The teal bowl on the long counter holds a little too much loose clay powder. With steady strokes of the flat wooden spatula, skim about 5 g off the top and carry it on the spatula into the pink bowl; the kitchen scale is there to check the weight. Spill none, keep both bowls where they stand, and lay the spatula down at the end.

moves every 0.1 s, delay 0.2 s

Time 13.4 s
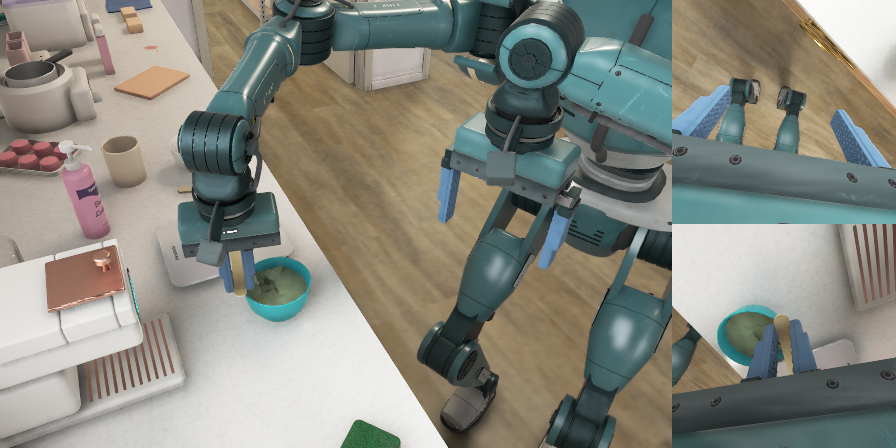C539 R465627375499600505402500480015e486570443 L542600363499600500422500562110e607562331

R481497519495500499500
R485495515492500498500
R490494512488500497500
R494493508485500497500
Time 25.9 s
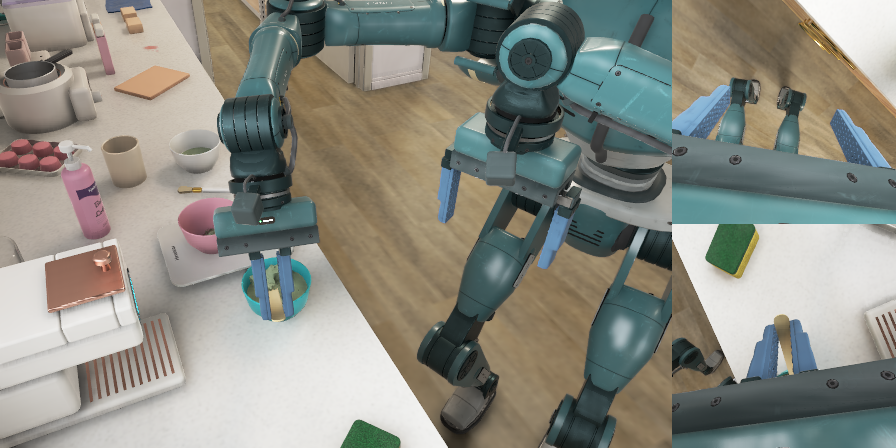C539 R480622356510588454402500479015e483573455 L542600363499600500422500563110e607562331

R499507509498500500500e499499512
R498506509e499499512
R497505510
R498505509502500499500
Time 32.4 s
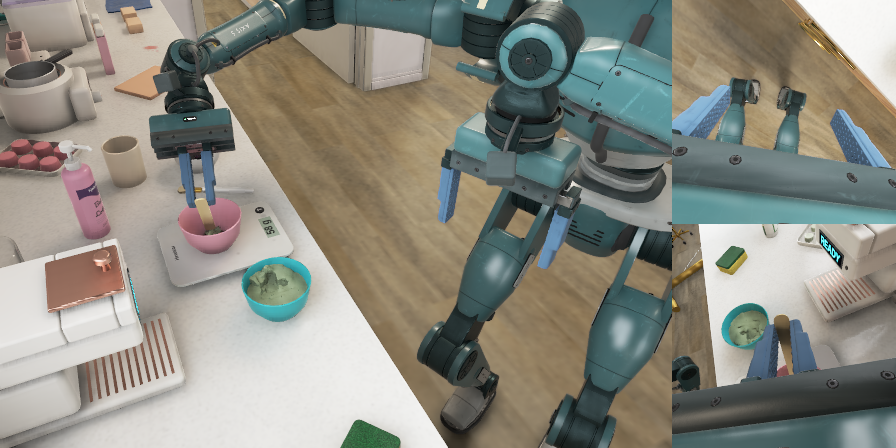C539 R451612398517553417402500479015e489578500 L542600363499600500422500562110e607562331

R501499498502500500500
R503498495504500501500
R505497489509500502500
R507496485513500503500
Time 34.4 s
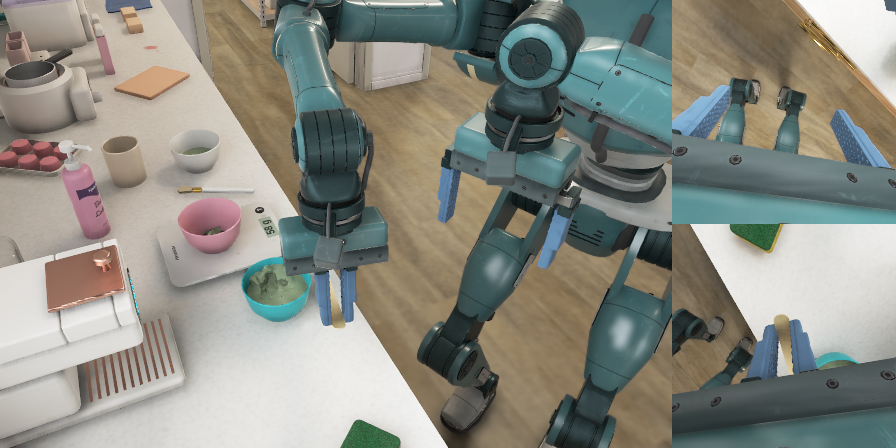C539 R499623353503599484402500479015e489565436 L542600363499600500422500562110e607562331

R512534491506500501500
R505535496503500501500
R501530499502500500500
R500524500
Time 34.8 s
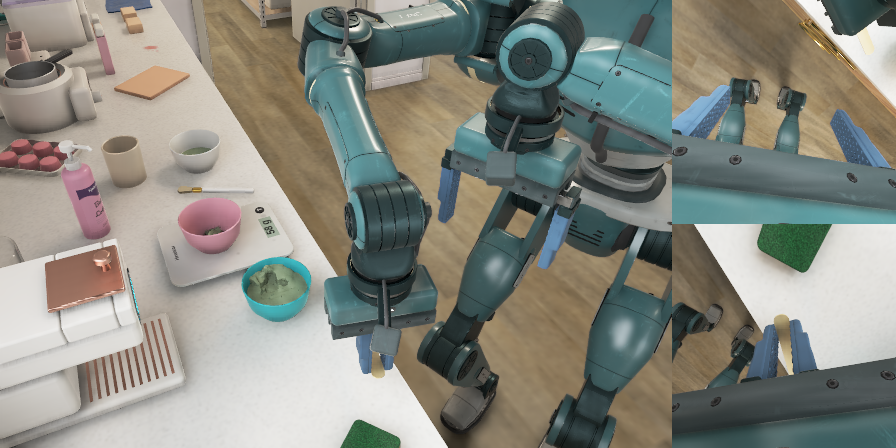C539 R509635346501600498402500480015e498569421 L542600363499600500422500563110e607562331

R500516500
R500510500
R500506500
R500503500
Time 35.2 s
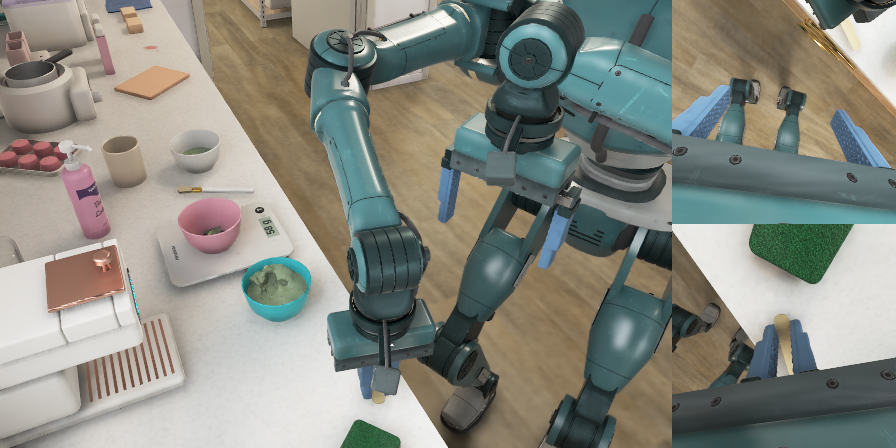C539 R509646346500600500402500480015e499575418 L542600363499600500422500563110e607562331

R500502500
hold
hold
R500501500500499500521
R500500500
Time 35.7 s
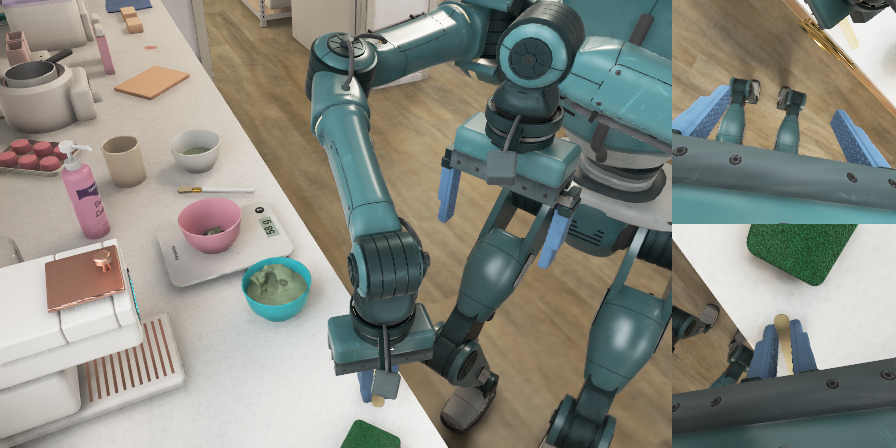C539 R509647346500600500402500480015e499576418 L542600363499600500422500562110e607562331

hold
R499499500500501500514
R499498500
R500495500500500500506
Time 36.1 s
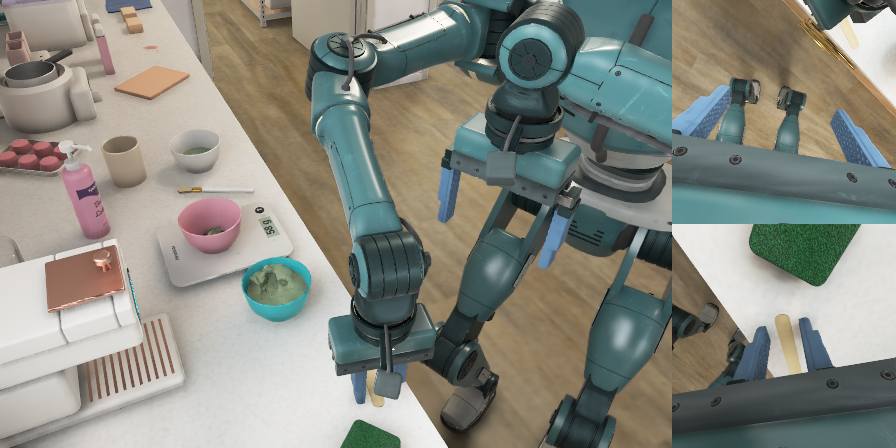C539 R509647346500600500402500479037e499576418 L542600363499600500422500563110e607562331

R500489500
R500483500500500500512
R500476500
R500470500500500500514
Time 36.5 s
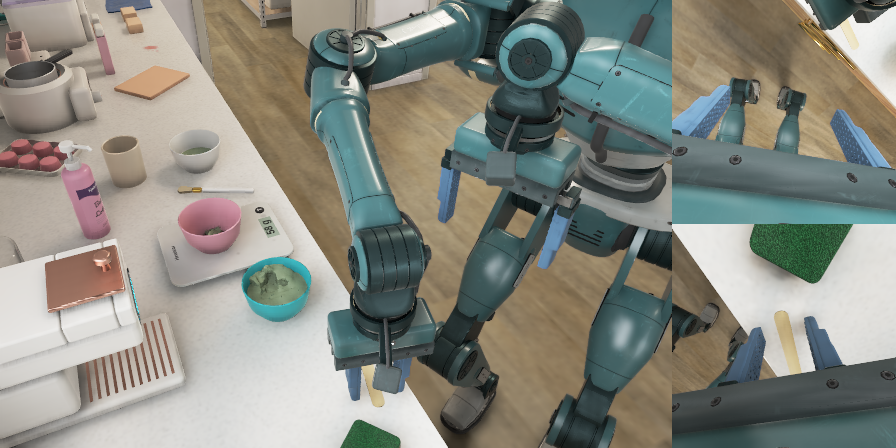C539 R509644346500600500402500479048e499574418 L542600363499600500422500562110e607562331

R500469500
R500472500501500500505
R500480500
R500487500
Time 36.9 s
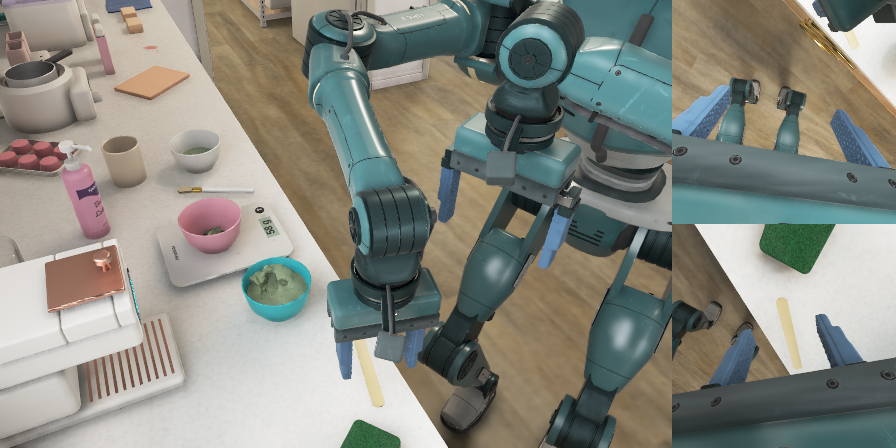C539 R509632346500600500402500479070e498569420 L542600363499600500422500562110e607562331

R500495500
hold
hold
hold
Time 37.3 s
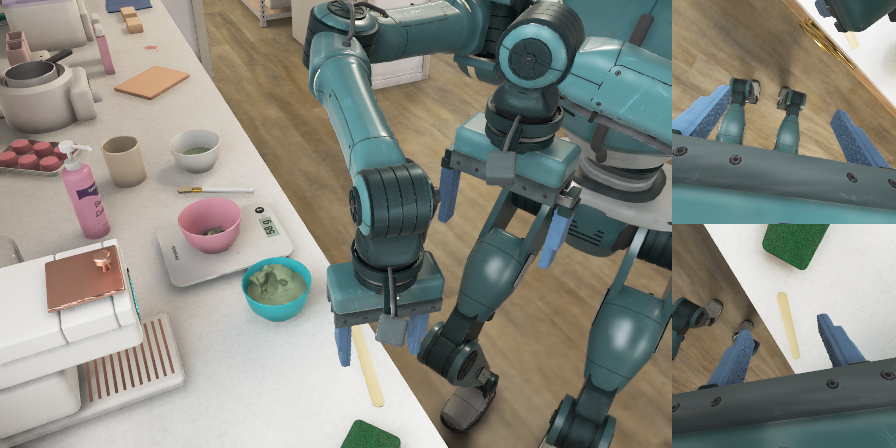C539 R509627346500600500402500479070e499566420 L542600363499600500422500562110e607562331

hold
hold
hold
hold
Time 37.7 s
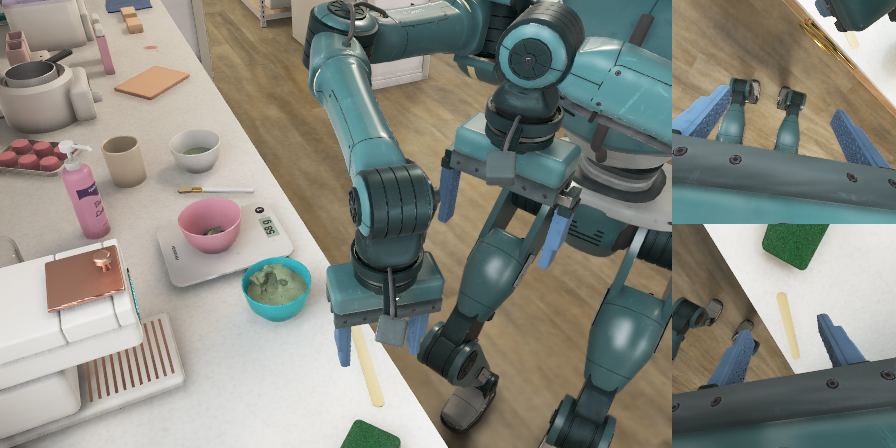C539 R509627346500600501402500479070e499566420 L542600363499600500422500562110e607562331

hold
hold
hold
hold
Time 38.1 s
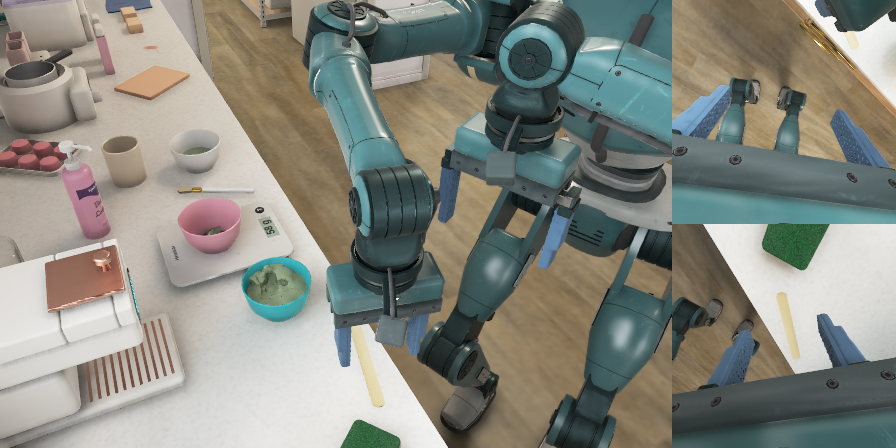C539 R509627346500600501402500479070e499566420 L542600363499600500422500562110e607562331

done
